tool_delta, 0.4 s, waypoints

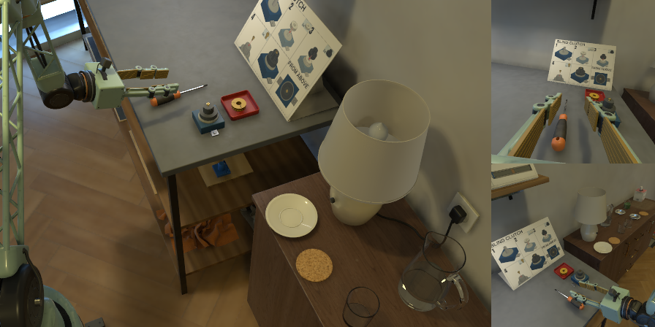R -201 1157 1239, 82 32 47, 49 2 -87, 62. Camera 1266, 3 78 62, 100 -4 0

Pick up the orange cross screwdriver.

R449479500501527497500
